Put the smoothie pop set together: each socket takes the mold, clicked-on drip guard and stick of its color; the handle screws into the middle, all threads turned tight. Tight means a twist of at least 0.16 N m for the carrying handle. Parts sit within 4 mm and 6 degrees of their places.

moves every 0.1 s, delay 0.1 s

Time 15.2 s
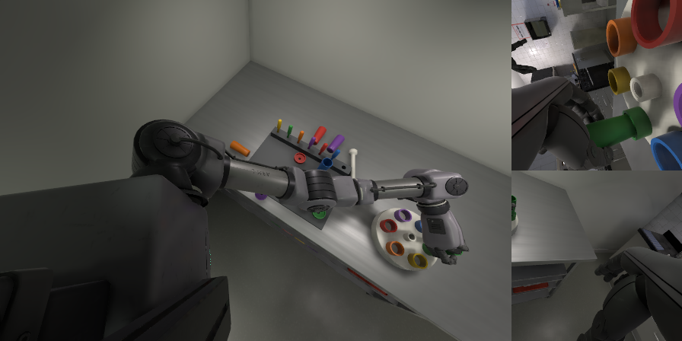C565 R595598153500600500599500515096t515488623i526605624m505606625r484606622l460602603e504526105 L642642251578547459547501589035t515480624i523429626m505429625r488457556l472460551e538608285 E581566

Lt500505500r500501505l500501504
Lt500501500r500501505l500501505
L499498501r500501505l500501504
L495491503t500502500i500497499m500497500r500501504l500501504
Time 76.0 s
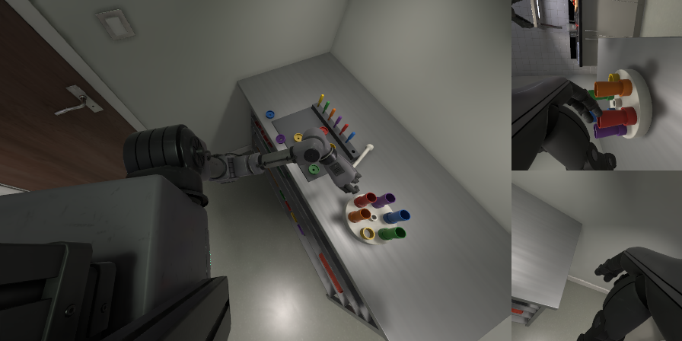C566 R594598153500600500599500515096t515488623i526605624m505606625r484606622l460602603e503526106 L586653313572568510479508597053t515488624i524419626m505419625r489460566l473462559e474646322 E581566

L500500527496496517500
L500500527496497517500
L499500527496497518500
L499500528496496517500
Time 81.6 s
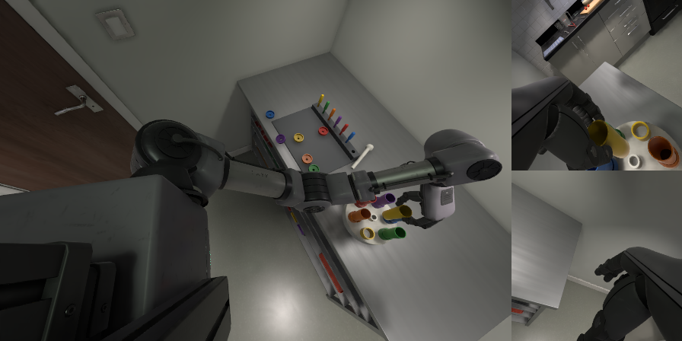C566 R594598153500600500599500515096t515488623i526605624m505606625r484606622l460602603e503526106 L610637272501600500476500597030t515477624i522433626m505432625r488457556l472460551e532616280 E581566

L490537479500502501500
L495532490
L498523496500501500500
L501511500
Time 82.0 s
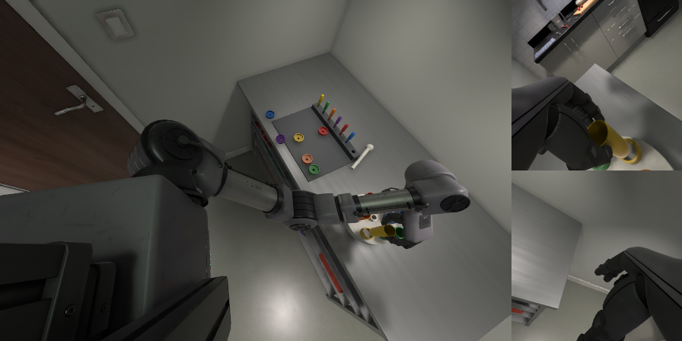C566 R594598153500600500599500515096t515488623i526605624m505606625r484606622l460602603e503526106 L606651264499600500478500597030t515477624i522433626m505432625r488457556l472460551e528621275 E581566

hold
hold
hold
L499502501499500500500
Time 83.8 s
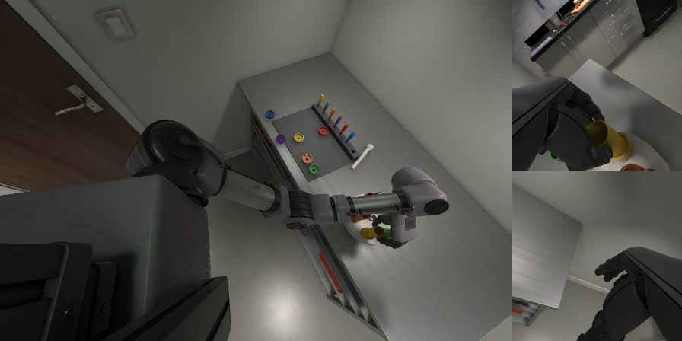C566 R594598153500600500599500515096t515488623i526605624m505606625r484606622l460602603e503526106 L606660264499600499478501598031t515478624i522433626m505432625r488457556l472460551e527623277 E581566

hold
Lt500501500i500499500m500499500
Li500499500m500499500
Lt500503500i500497500m500497500
Lt500506500i501492500m500492500r500501503l500501502
Lt500506500i501491500m500492500r500501505l500501504
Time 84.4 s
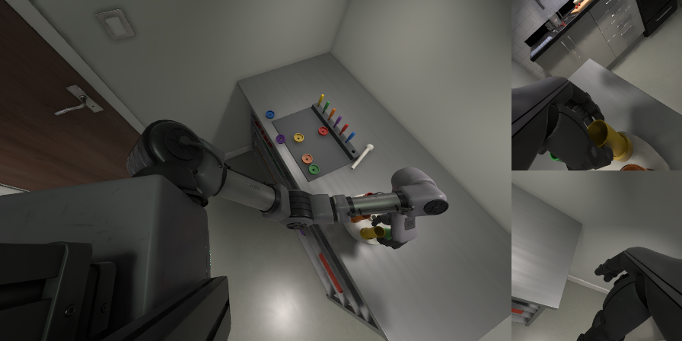C566 R594598153500600500599500515096t515488623i526605624m505606625r484606622l460602603e503526106 L606660264499600499478501598037t515481624i523429626m505429625r488457556l472460551e526623277 E581566

Lr500501505l500501504
Lt500501500r500501506l500501505
L500498500r500501505l500501504
L500490500r500501504l500501504
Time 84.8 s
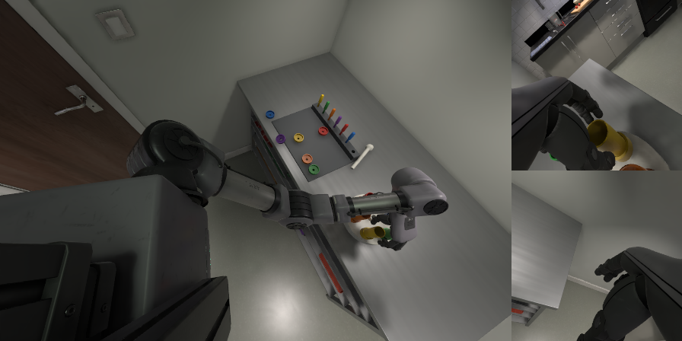C566 R594598153500600500599500515096t515488623i526605624m505606625r484606622l460602603e503526106 L606660264499600499478501598049t515486624i523421626m505422625r489459563l473461556e527623277 E581566

L500482503500499500500t500501500i500499500m500499500
L498479518500497500500t500504500i500496500m500495500
L495481535500496500500t500506500i501494500m500493500r500500501
L493490548500494500500
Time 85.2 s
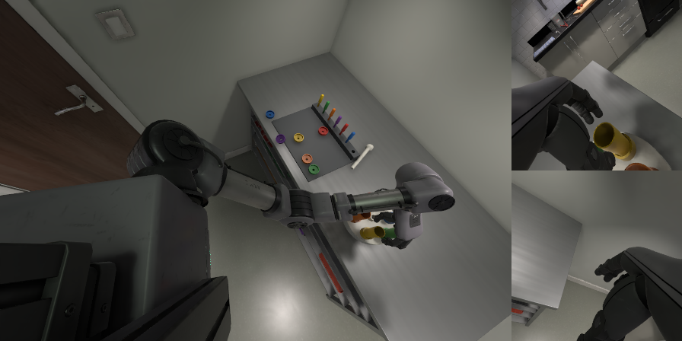C566 R594598153500600500599500515096t515488623i526605624m505606625r484606622l460602603e503526106 L605654267499600499476501597051t514486624i523420626m505420625r489460565l473462559e527623278 E581566

L493499552500493500500
L493504553500493500500
L493504554500492500500
L492504553500492500500
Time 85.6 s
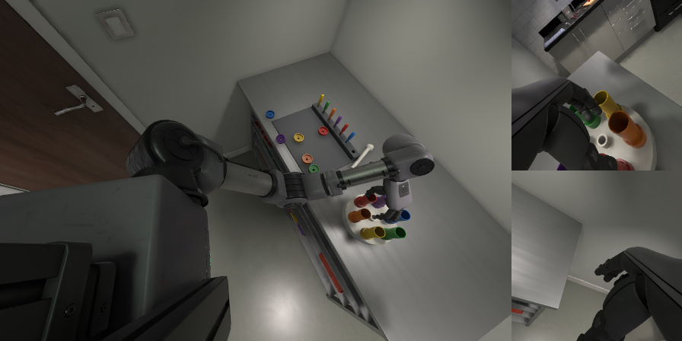C566 R594598153500600500599500515096t515488623i526605624m505606625r484606622l460602603e503526106 L602652292500600499466501594061t514491624i524415626m505415625r489460566l473462559e523627298 E581566

L493505553501492500500
L493505555501491500500
L492505554500490500500
L492505552500491500500
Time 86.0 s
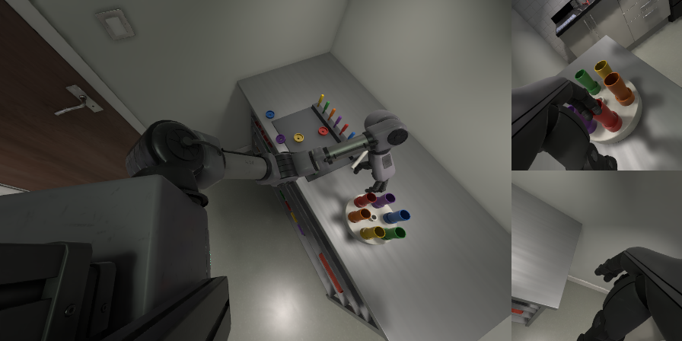C566 R594598153500600500599500515096t515488623i526605624m505606625r484606622l460602603e503526106 L599654315500600499454501589061t514491624i524415626m505415625r489460566l473462559e517627315 E581566

L492505553500491500500
L489504553500490500500
L486505552501490500500
L482507550501490500500
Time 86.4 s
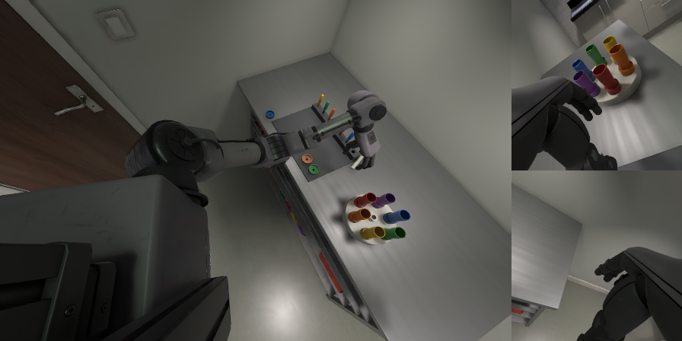C566 R594598153500600500599500515096t515488623i526605624m505606625r484606622l460602603e503526106 L594656338500600499441501581061t514491624i524415626m505415625r489460566l473462559e511625330 E581566

L478508549500490500500
L475508546500490500500
L472508545501490500500
L468508541501490500500
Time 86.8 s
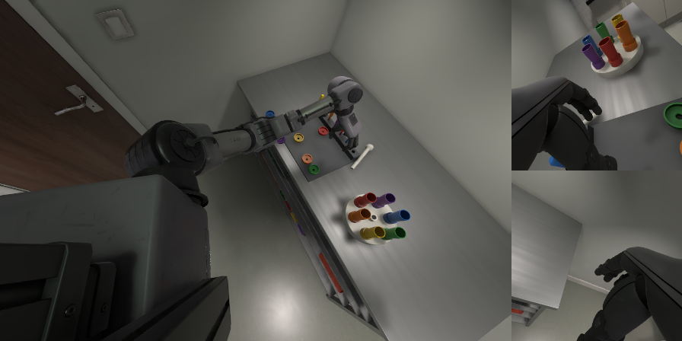C566 R594598153500600500599500515096t515488623i526605624m505606625r484606622l460602603e503526106 L584659360499600499430500571061t514491624i524415626m505415625r489460566l473462559e498623343 E581566

L465509539500490500500
L462510538500491500500
L460510536500491499500
L459510534500490499500
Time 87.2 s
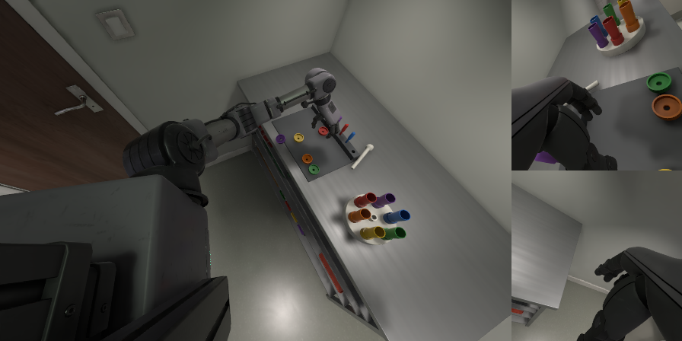C566 R594598153500600500599500515096t515488623i526605624m505606625r484606622l460602603e503526106 L569663376500600500420500560061t514491624i524415626m505415625r489460566l473462559e479619355 E581566

L458510534500490500500
L460509533500491500500
L458510534500492500500
L459510533500492500500
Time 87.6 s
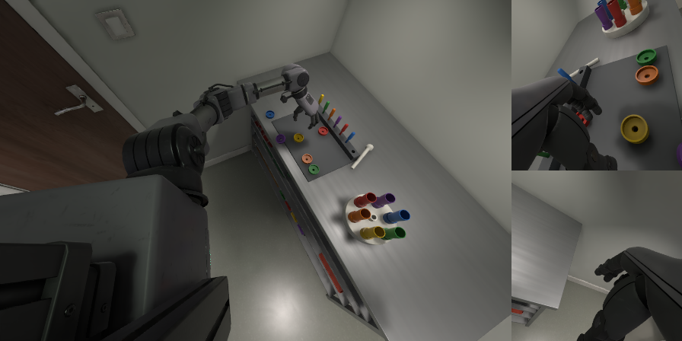C566 R594598153500600500599500515096t515488623i526605624m505606625r484606622l460602603e503526106 L551667391500600500412500548061t514491624i524415626m505415625r489460566l473462559e461607364 E581566

L459510532500492500500
L459509533501492500500
L459509533501493500500
L460509532500494500500
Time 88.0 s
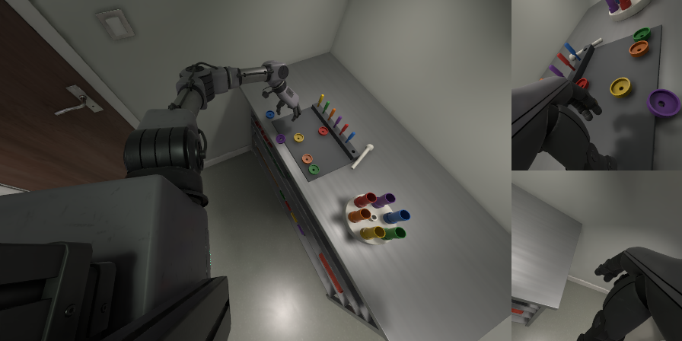C566 R594598153500600500599500515096t515488623i526605624m505606625r484606622l460602603e503526106 L533672406500600501407500537061t514491624i524415626m505415625r489460566l473462559e452594369 E581566

L464510528500494500500
L475510520500496501500
L485511512500498501500
L494507504
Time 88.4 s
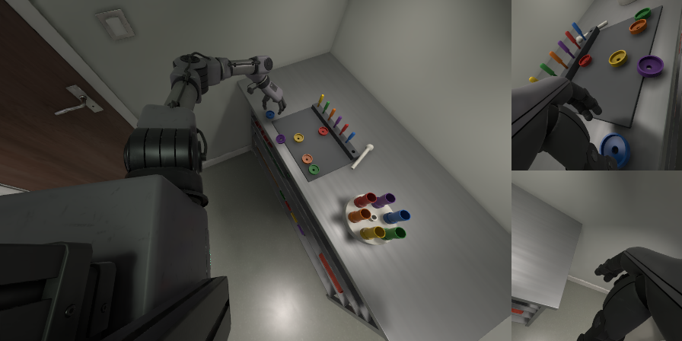C566 R594598153500600500599500515096t515488623i526605624m505606625r484606622l460602603e503526106 L520676416500600500405500530061t514491624i524415626m505415625r489460566l473462559e452594369 E581566

hold
hold
hold
L501505500
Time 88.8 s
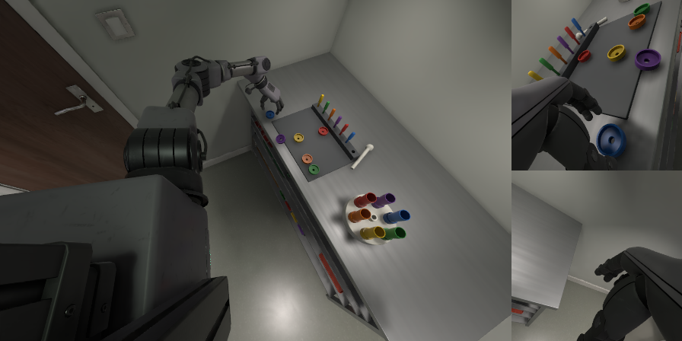C566 R594598153500600500599500515096t515488623i526605624m505606625r484606622l460602603e503526106 L518677417500600501405500530061t514491624i524415626m505415625r489460566l473462559e452595369 E581566

L501510501
L501515500499500500500
L500516500t501497500m500502500
L501514500t501494500i500503500m500505500
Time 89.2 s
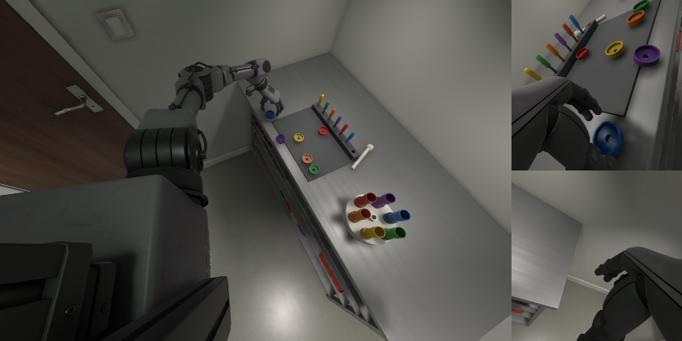C566 R594598153500600500599500515096t515488623i526605624m505606625r484606622l460602603e503526106 L519682417500600500405500530061t514491624i524415626m505415625r489460566l473462559e455602367 E581566

L501510500
Lt500495500i500504500m500505500
Lt500496500i500504500m500505500
L500500500t500496500i500504500m500505500
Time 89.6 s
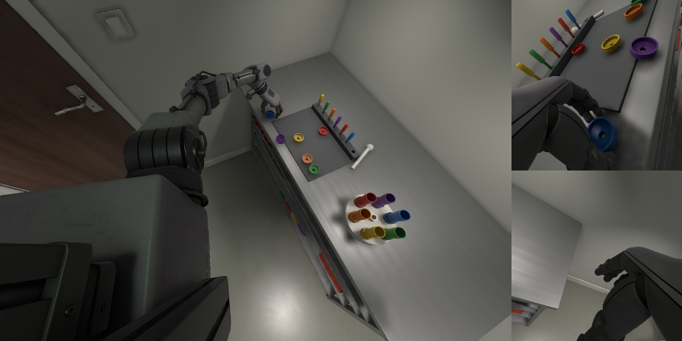C566 R594598153500600500599500515096t515488623i526605624m505606625r484606622l460602603e503526106 L519685417500600500405500530052t515486624i524418626m505420625r489460566l473462559e457604366 E581566

Lt500497500i500505500m500505500
Lt500496500i499505500m500505500
Lt500501500i499506500m500500499
Li499506500m500499500
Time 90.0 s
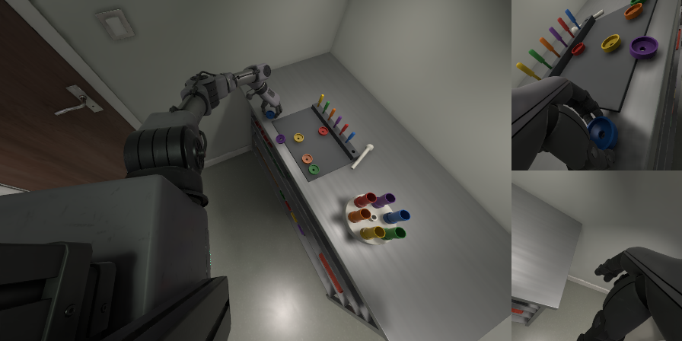C566 R594598153500600500599500515096t515488623i526605624m505606625r484606622l460602603e503526106 L519685417500600500405500530043t515483624i523424626m505425626r489460566l473462559e457604366 E581566

Lt500498500i500502500m500502500
Lt500491499i500502499m500505500r500500499l500500499
Lt501486498i500504499m500507499r500500497l500500497
L500499500
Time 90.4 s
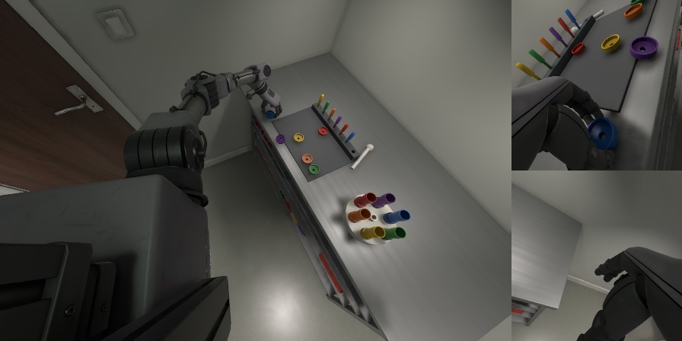C566 R594598153500600500599500515096t515488623i526605624m505606625r484606622l460602603e503526106 L519685417500600500405500530042t515483624i523426626m505426626r489460565l473462558e457604366 E581566

L503494496t501490498m500505498r500500497
L509489490t501492499r500500497l500500498
L518487478m500504499l500500498
L528489466500501499500t500493499i500504499r500500497l500500498
